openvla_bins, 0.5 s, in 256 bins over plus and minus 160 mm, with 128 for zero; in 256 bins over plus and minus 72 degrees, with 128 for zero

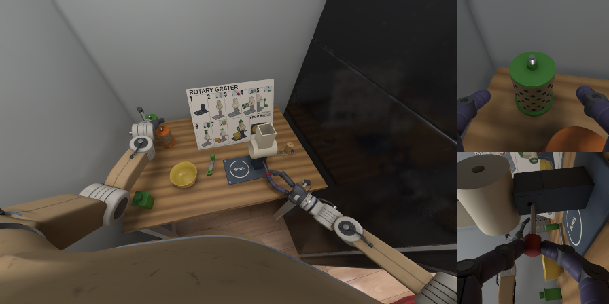R 172 94 624, -72 -55 43, -7 67 74, 13, tips 0 -15 145, 0 14 145. L -393 -148 768, -35 -33 88, 91 -34 23, 92, tips 0 55 146, 0 -54 147. Base. Camera 659, 0 -58 -82

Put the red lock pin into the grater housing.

126 130 128 136 130 126 0 128 128 128 128 128 128 128 128 128 128 128 128 186 128 128 128 128 128 128 128 128 128
